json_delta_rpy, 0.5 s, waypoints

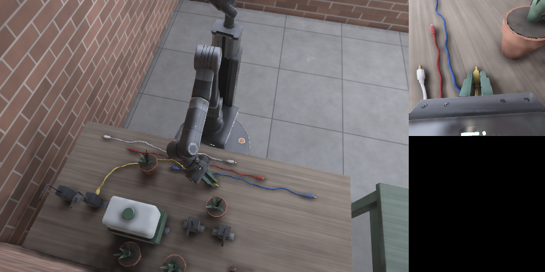R 497 172 876, 12 71 -70, 99 -17 0, 14. Base. Camera 860 277 1981, -45 -18 -88, -36 93 0

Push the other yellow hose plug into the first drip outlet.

{"arm": {"position": {"x": 9.3, "y": -6.0, "z": 22.7}, "rotation": {"roll": -0.3, "pitch": -0.3, "yaw": -5.4}, "grip": 0.00}, "base": {"forward": -0.1, "left": 0.0, "turn_left": 0.0}}
